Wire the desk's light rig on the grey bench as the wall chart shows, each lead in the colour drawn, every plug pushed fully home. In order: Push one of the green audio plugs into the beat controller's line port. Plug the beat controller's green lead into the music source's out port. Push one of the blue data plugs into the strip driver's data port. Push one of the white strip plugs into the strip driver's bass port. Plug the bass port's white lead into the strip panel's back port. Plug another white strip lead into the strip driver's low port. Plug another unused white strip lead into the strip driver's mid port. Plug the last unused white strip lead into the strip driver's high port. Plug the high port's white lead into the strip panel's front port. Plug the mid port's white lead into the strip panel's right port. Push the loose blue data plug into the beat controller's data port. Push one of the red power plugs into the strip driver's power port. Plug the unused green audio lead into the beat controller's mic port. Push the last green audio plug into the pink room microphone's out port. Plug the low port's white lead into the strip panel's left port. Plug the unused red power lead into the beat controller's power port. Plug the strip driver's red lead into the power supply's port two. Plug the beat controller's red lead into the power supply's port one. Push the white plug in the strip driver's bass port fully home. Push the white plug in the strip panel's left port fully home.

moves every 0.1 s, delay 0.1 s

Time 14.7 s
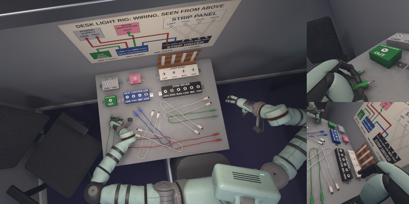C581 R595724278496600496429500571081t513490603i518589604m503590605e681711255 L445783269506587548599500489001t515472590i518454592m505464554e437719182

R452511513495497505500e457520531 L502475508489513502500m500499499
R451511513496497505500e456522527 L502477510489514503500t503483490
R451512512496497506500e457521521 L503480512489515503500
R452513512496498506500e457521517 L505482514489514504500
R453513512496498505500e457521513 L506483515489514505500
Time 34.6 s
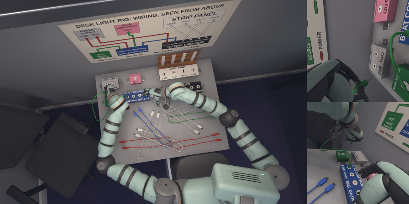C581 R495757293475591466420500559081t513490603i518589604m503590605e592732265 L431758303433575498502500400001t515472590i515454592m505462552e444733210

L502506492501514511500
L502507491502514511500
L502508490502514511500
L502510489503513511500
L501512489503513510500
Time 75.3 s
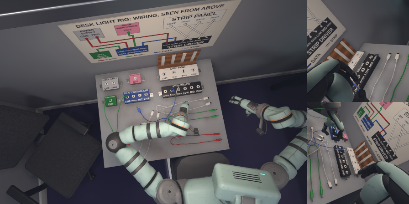C581 R600723277500600499431500572081t513490603i518589604m503590605e683711253 L539746274512599497478499402012t514478590i514443591m505463563e458714236

L494496472495510484500e475517466
L494497472494510484500
L494499474494509484500
L495501475493509484500
L495503475492510485500
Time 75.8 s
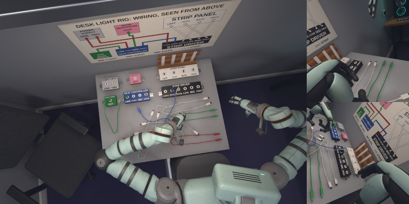C581 R600723277500600499431500572081t513490603i518589604m503590605e683712253 L537744259538591483461499408012t514478590i514443591m505463563e445720217

L495505476493510485500
L495508479492509485500
L496511482492508486500
L497514488494506491500
L498514493497504495500
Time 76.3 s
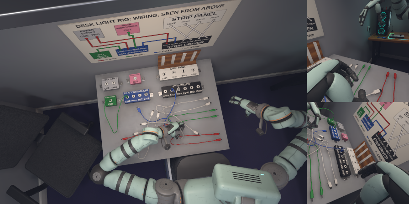C581 R600723276500600499431500572081t513490603i518589604m503590605e683712253 L535748247556575464446500416012t514478590i514443591m505463563e439727200

L500508496
hold
L500499498499500500500
hold
L500499499
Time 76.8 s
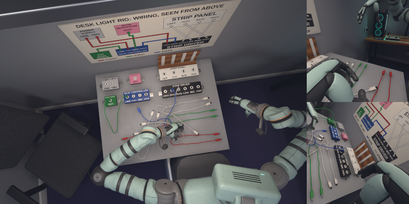C581 R600723277500600500431500572081t513490603i518589604m503590605e683711253 L534752246558572461444499417012t514478590i514443591m505463563e439731197

hold
hold
L501499500
hold
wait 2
B500496500
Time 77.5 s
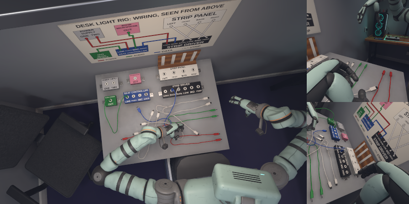C581 R600723277500600500431500572081t513490603i518589604m503590605e683712253 L535752246558572461444499417012t514478590i514443591m505463563e439731198

B501483500
B501468500
B501458500
L508498500 B501454500
B501459500
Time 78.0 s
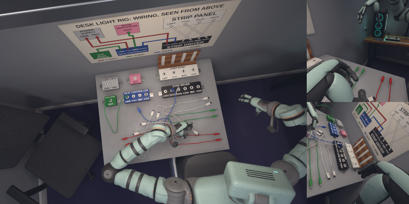C581 R615723279500600499431500572081t513490603i518589604m503590605e695712255 L549752249557572461444499417012t514478590i514443591m505463563e452731201

B501472500
hold
hold
hold
hold
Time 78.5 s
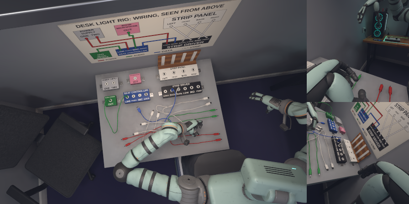C581 R623723281501600500431501572081t513490603i518589604m503590605e706711258 L558752250558572461444499417012t514478590i514443591m505463563e464731201

hold
hold
hold
hold
hold
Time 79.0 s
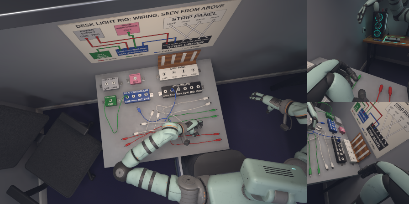C581 R625723281500600499431500572081t513490603i518589604m503590605e707712258 L559752250557572461444499417012t514478590i514443591m505463563e464731202

hold
L501509499t500501500i500499500
L501520499
L500530499501500500500
L500538499501499500500
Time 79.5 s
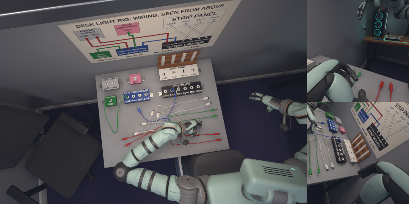C581 R624723281500600500431500572081t513490603i518589604m503590605e707712258 L559758250558572461444500417013t514478590i514442592m505463563e464734201

L500541498
L500539498
L500531499
L500521499
L500510499
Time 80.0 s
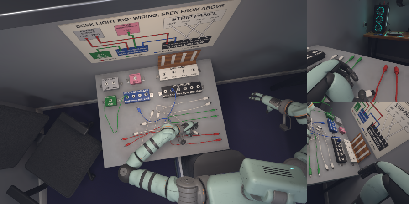C581 R624723281500600500431500572081t513490603i518589604m503590605e707712258 L559779250558572461445500417014t514479590i514442592m505463563e467747197

hold
L500499499
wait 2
L502503497500501500500
L505507495
L505509494500502500500
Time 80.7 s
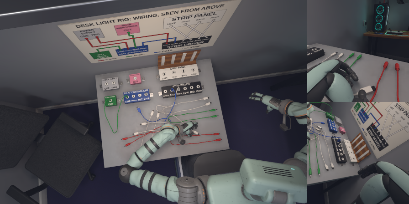C581 R624723281500600500431500572081t513490603i518589604m503590605e707712258 L559781250558572461444500417014t514479590i514442592m505463563e468749196

L503508495
L502506497
L501504499
hold
hold
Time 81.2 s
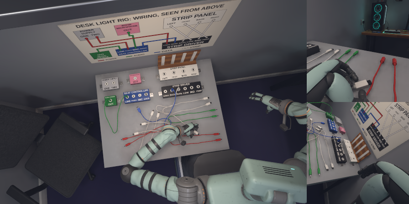C581 R624723281500600500431500572081t513490603i518589604m503590605e707712258 L560786248557572460443500418014t514479590i514442592m505463563e469752196

hold
Lt500495500i500505500
hold
Li500505500
L500499499i500505500
Li501505500
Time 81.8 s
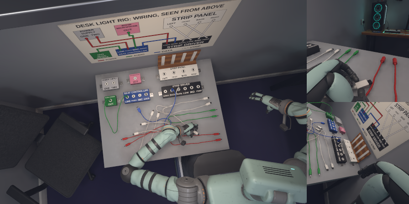C581 R624723281500600500431500572081t513490603i518589604m503590605e707712258 L560786248557572460443500418007t514474590i515446592m505463563e469752196

Lt500499500i501505500
Lt500502500i500501499
Lt501497499i501505498m500500499
Lt501492497i501508496m500500497
Lt501490496i502510495
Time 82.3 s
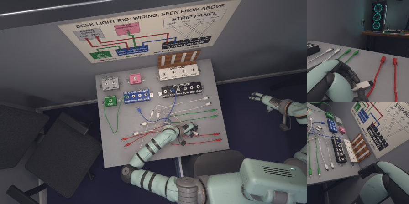C581 R624723281500600500431500572081t513490603i518589604m503590605e707712258 L560786248557572460443500418005t515475590i515450592m505463563e469752196

Lt501490495m500500497
Li502510494m500500497
Lt501490495
Lm500500497
hold
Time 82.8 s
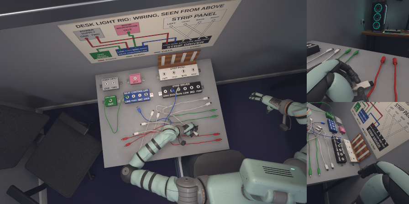C581 R624723281500600500431500572081t513490603i518589604m503590605e707712258 L560786248557572460443500418004t515473590i516451592m505463558e469752196

hold
Li501511494m500500498
hold
hold
R494503497500504500500 L500492500t501489495m500499498
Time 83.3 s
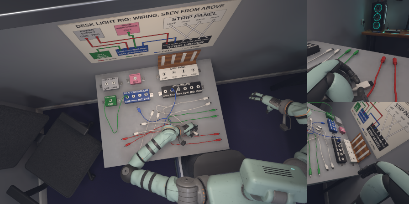C581 R624723281500600500431500572081t513490603i518589604m503590605e707712258 L560786248557572460443500418004t515473590i515452592m505463555e469752196

R485509495501507500500 L500483501501500501500t502486493i503514492
R475516493501509500500 L499468504502498503500t502485492i503514491
R467522491500511501500 L498454508504497506500i503515491e492472516
R464525491500511501500 L498449513505496508500e494468521
R464526490500510500500 L497451518506494509500e498466525
